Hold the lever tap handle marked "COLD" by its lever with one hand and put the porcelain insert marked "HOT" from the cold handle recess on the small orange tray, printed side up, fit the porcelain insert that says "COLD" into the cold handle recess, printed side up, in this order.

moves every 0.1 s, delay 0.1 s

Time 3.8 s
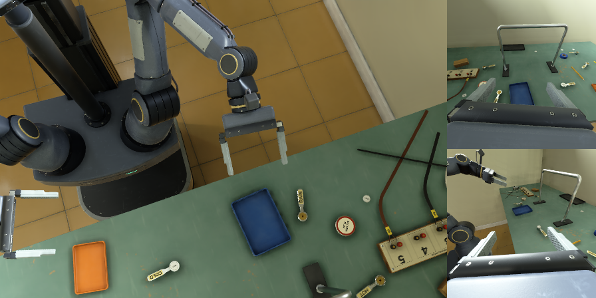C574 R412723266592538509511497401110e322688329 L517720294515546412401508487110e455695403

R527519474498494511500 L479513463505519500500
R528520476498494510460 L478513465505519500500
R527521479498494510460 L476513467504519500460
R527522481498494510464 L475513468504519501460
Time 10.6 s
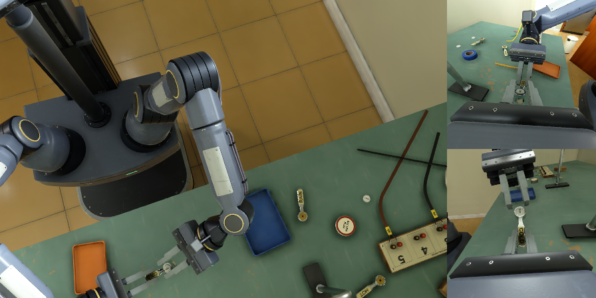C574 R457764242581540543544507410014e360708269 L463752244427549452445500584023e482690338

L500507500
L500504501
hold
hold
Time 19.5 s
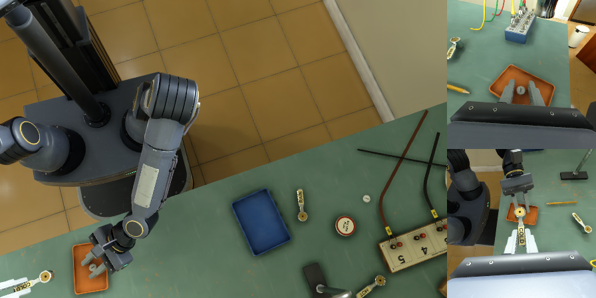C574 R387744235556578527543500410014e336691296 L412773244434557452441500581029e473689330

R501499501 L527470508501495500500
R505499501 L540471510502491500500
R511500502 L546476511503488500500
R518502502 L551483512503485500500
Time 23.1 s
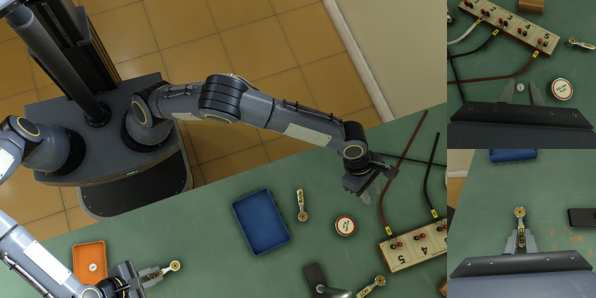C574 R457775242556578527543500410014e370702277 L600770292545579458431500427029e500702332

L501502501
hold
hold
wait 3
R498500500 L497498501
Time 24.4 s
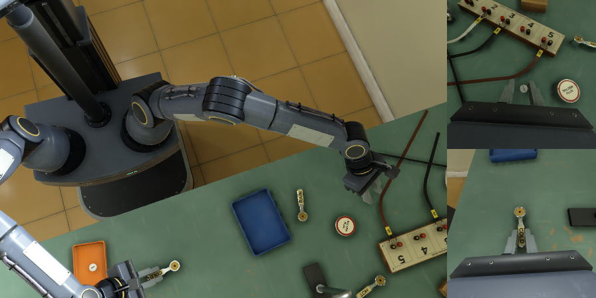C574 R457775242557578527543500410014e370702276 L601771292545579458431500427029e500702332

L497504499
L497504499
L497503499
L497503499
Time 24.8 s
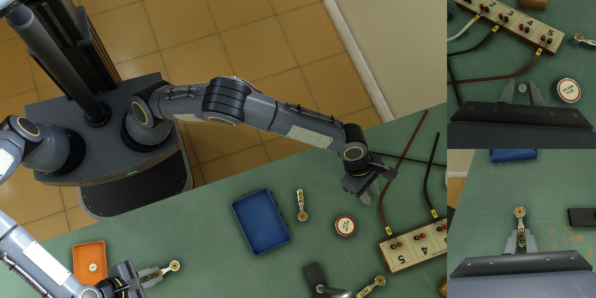C574 R457775242557578527543500410014e370702276 L600773292545579458431500427029e500702332

L497504499
L497504499
L498503500
L499501500
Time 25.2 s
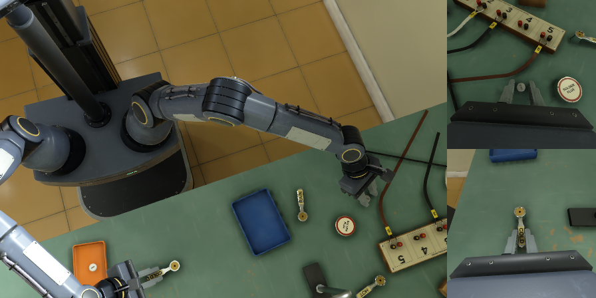C574 R457775242557578527543500410014e370702276 L599775291545579458431500427029e500702332

L499501501
hold
L499500501
L499500500
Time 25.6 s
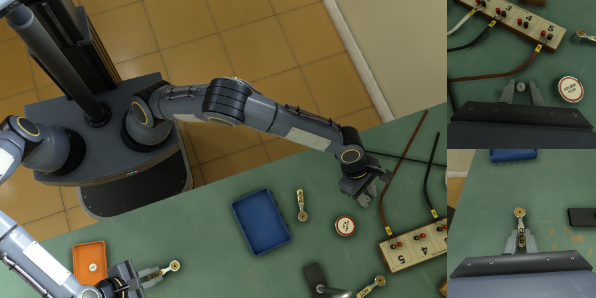C574 R457775242557578527543500410014e370702276 L599776291545579458431500427029e501702332

L499501500
L499501500
L499501501
R499499501500500500500 L499499501
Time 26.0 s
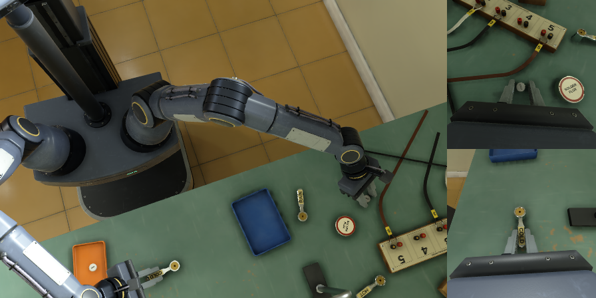C574 R457775242557578527543500409014e370702276 L599777291545578457431500427029e501703332

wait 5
L500498501
L501498501500499500497
hold
R499499500
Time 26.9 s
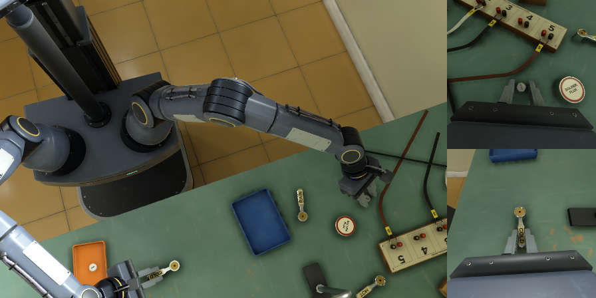C574 R457775242557578527543500410014e370702277 L600777291545579458432500427029e501703331

L499498500
L499498500500501500497
hold
L499499500500500500497
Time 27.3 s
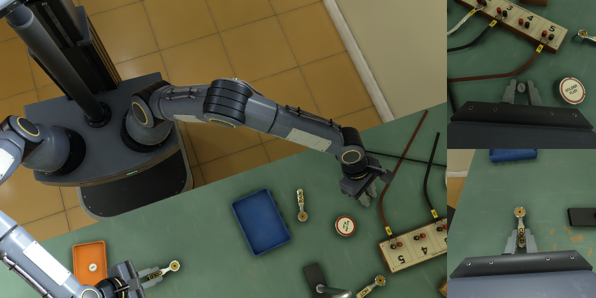C574 R457775242556578527543500410014e370702276 L600776291545579458431500427023e501703331

hold
L499499501500500500497
hold
hold
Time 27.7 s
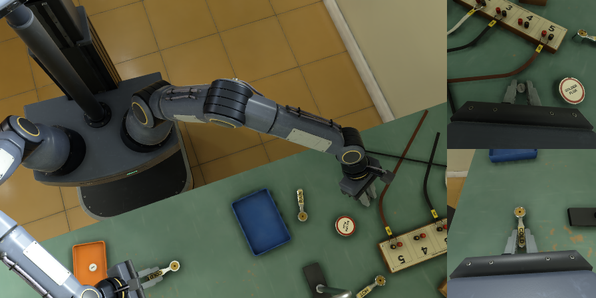C574 R457775242556578527543500410014e370702276 L600777291545579458431500427020e501703331

L499498500500500499496
L499498500500500499509
hold
L499499501
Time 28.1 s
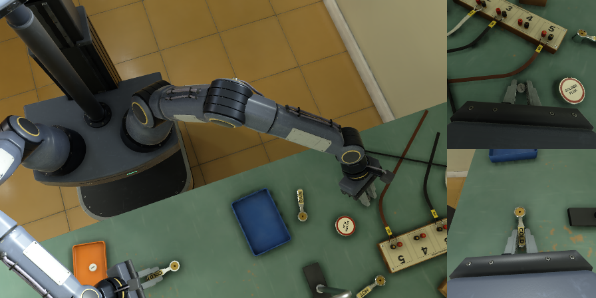C574 R457775242556578527543500410014e370702276 L600776291545579458431500427020e501703331

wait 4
L496493500
L493486498
L484478495499504500500
L476474491500508500500
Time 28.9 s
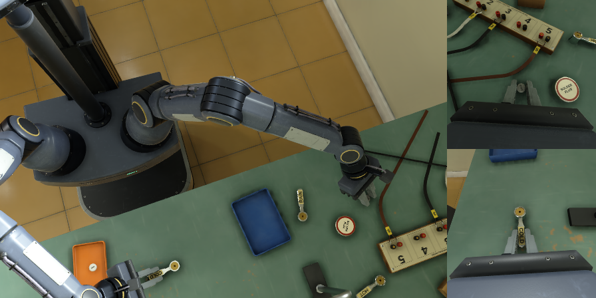C574 R457775242556578527543500410014e370702276 L597772290544578457430500428020e498700333

L467472489500513500500
L462475487500517501500
L459480486500519501500
L456484484500520500500
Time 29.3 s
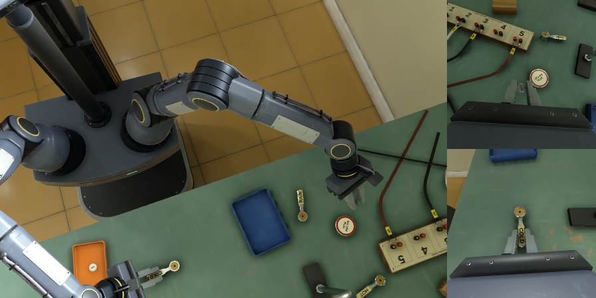C574 R457775242556578527543500410014e370702276 L582762285534579448416500446020e491694340

L454490483500519500500
L454493484500519500500
L453496484500519501500
L453498485500519501500
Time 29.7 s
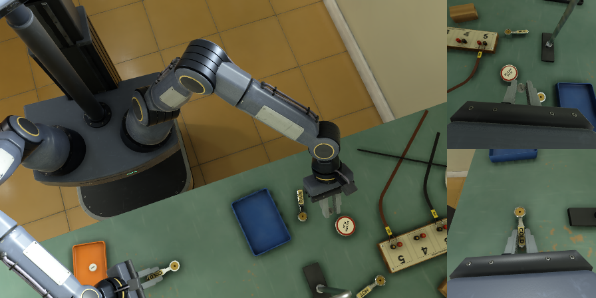C574 R457775242556578527543500410014e370702276 L563759278518579441404500470020e486690348

L453499485500519500500
L453498485500520500500
L453499485500519500500
L454499485500519500500
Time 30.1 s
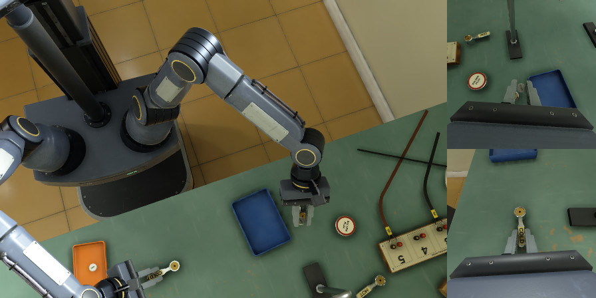C574 R457775242556578527543500410014e370702276 L544759271502579438400500498020e483688352

L453499485500519501500
L453498485500520501500
L454499486500519500500
L453499487500519500500
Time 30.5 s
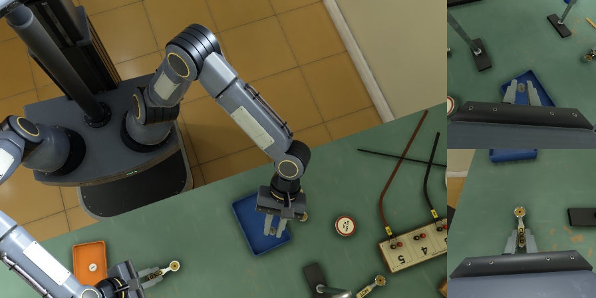C574 R457775242556578527543500410014e370702276 L525759265484579440403500525020e482688353

L453499487500519500500
L452499486499519500500
L453499487500519501500
L454499487500519501500
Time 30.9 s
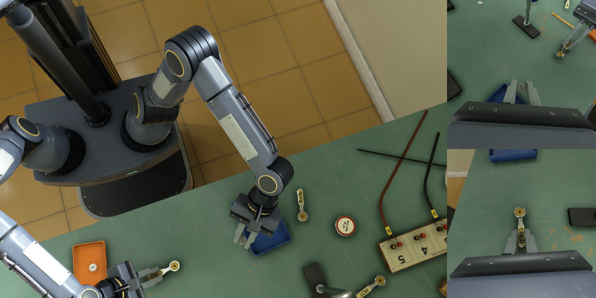C574 R457775242556578527543500410014e370702276 L506759259469579447414500551020e482687352

L455500487500519500500
L454502487500519500500
L455504488500519500500
L455507488500519500500
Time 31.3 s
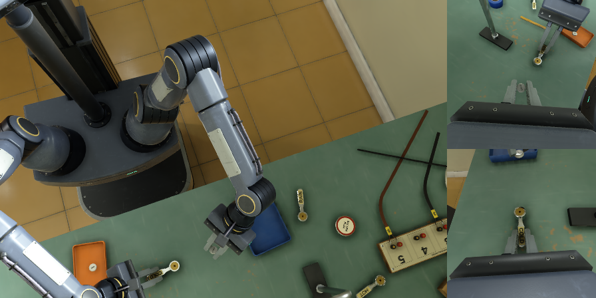C574 R457775242557578527543500410014e370702276 L487760254455579458431500572020e482688346

L459510489499516500500
L464513490499511500500
L473513493500506500500
L482510495
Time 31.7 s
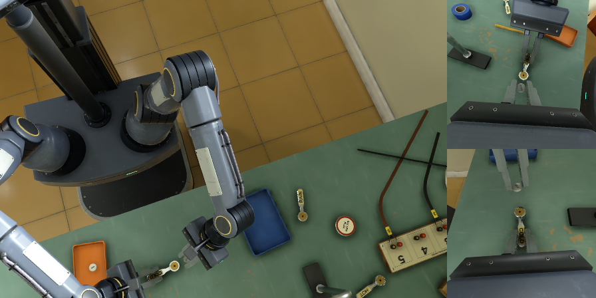C574 R457775242557578527543500410014e370702276 L472765249449579466445500583020e481689339

L491505498
hold
hold
hold
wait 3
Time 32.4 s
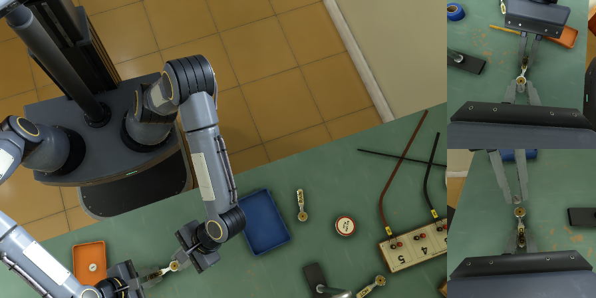C574 R457775242556578527543500410014e370702276 L470767249449579466445500583020e481689338

L500500500
hold
L500500501
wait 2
L496501499
L493502497
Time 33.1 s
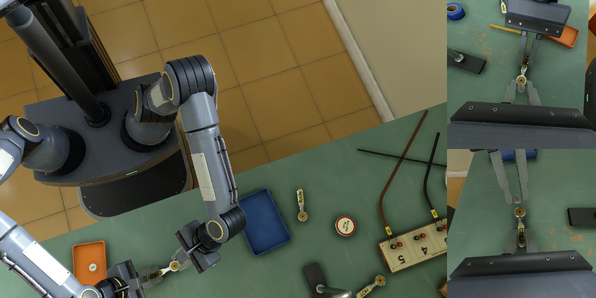C574 R457775242557578527543500410014e370702276 L471767249449579466445500583020e481689338

L491504495
L490504494
L492504496
L495503498
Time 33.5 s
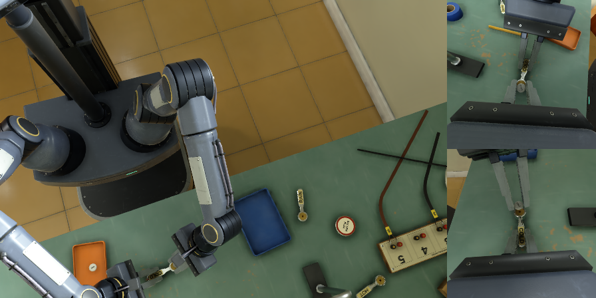C574 R457775242557578527543500410014e370702276 L467769246449579466445500583020e480690335

L497503499
hold
L499501501
hold
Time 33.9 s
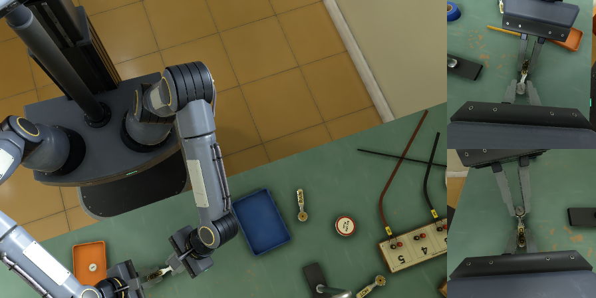C574 R457775242557578527543500410014e370702276 L466770246449579466445500583020e480690335

hold
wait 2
L499500500
hold
hold
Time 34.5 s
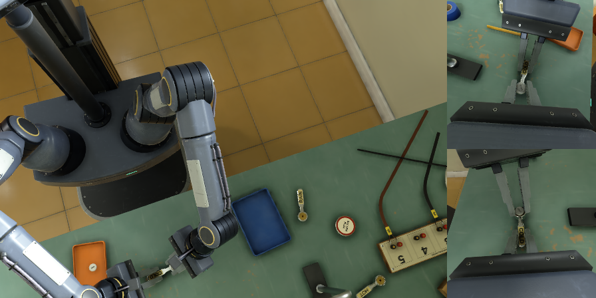C574 R457775242557578527543500410014e370702276 L466771246449579466445500583020e480690335

L500500501
L500501501
hold
hold
L499500501500500500510
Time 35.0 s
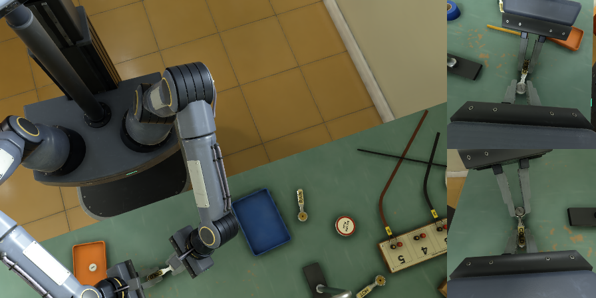C574 R457775242556578527543500410014e370702276 L466771246448578466445500583020e480690335

L499500501500500500504
hold
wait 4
L499497500
L499495500500500500489
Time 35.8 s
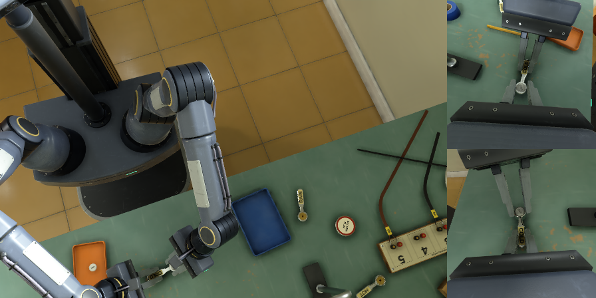C574 R457775242556578527543500410014e370702276 L466771246448578466445500583024e480690335

hold
hold
L500500501
L500502501
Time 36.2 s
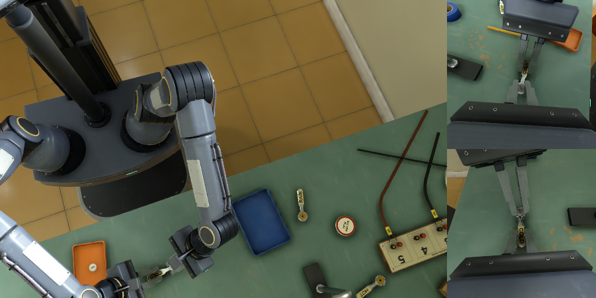C574 R457775242557578527543500410014e370702276 L466770246448578466445500583013e480690335

L499503501
hold
L499499501
L500493501
